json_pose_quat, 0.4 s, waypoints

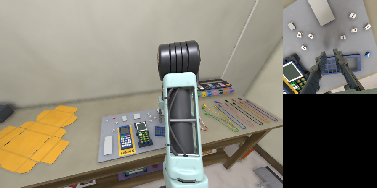R 484 -173 69, -1 0 -100, -23 -97 0, 24. Base. Camera 5 113 660, 79 -21 -57, -25 -97 0
{"arm": {"position": [0.484, -0.173, 0.069], "rotation": [0.001, -0.993, 0.117, 0.004], "gripper": 0.024}, "base": [0.000, 0.000, 0.000]}

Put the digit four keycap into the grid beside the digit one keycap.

{"arm": {"position": [0.504, -0.232, 0.048], "rotation": [-0.002, -0.989, 0.147, -0.001], "gripper": 0.025}}
